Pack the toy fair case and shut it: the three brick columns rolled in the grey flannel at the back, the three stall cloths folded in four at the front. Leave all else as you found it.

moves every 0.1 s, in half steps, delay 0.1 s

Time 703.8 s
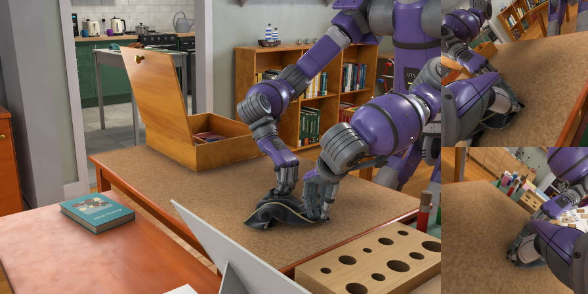C517 R540611512500600499559500419000t516543624i521557625m503550626r488547622e556556595 L556611474499600500516500401000t517455625i520441625m504449627r487452622e616540483

R496492502 L503494499
R497486501i499484494 L502486501
R500480500 L502480504
R502480501 L502480504500498500500
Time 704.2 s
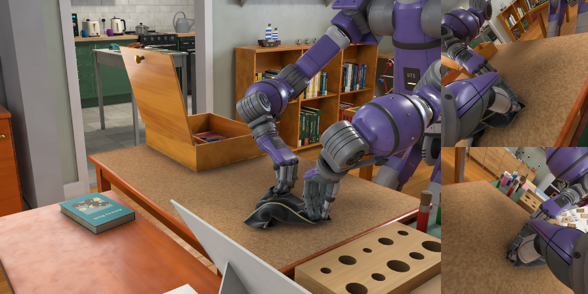C517 R539609512500600500559500419000t516543624i521557625m503549625r488547622e555556595 L557609474500600500516500401000t517455625i520440625m504450627r487452622e619541481

R502480504500502500500t503527487 L503480509500494500500
R501478506i499484493 L505478513501490498500
R503476509501504498500 L507476519501486498500
R506474509m502490495 L507476519500482500500
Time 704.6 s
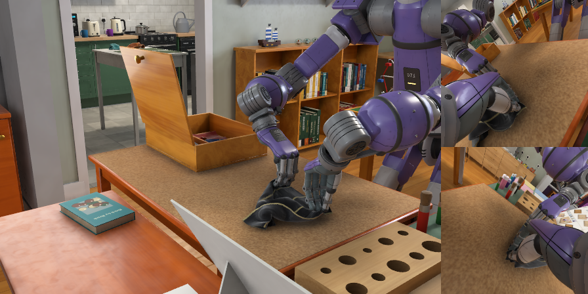C517 R540604513500600500558500419000t516543624i522557625m503549625r488547622e554555597 L558604477500600500521500402000t517455625i520440625m504450627r487452622e626544478

R506476509502504501500 L508476520500480500500
R506476509 L508476520500482500500
R504480508500502500500 L505480518500486500500i500515494
R501486506501502498500 L504486512501490498500
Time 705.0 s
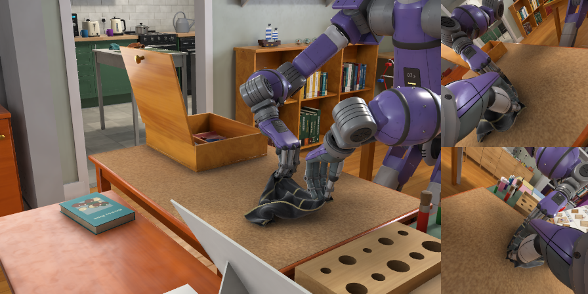C517 R541599515499600501556501417000t517544624i522557625m502547625r488547622e553555600 L559599481500600499534499406000t517455625i520440625m504451627r487452622e634547474

R501494503 L503492507501494498500
hold
L500500500502500501500
R500500500
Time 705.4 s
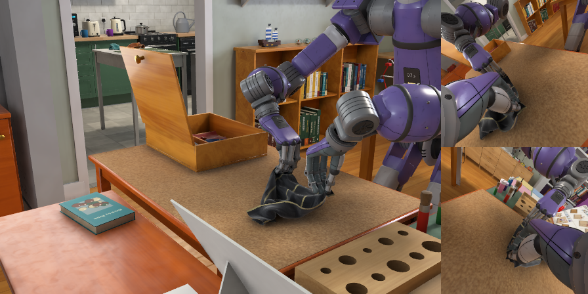C517 R541598516500600501556501417000t517544624i522557625m502547625r488547622e553555601 L560598482501600499537499407000t517455625i520440625m504451627r487452622e635547474

hold
hold
hold
hold
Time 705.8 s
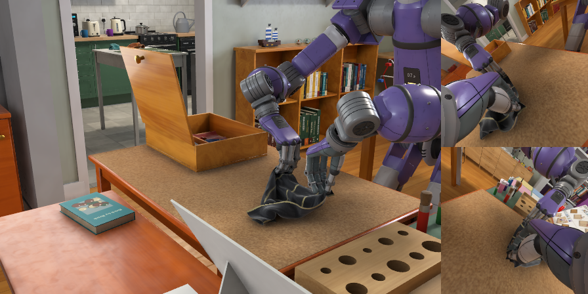C517 R541598516500600501556501417000t517544624i522557625m502547625r488547622e553555601 L559598482501600500537500407000t517455625i520440625m504451627r487452622e635547474

hold
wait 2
R501490503 L502492504500498500500
R503480507 L504480508500496500500
R504466512 L507468512500494500500
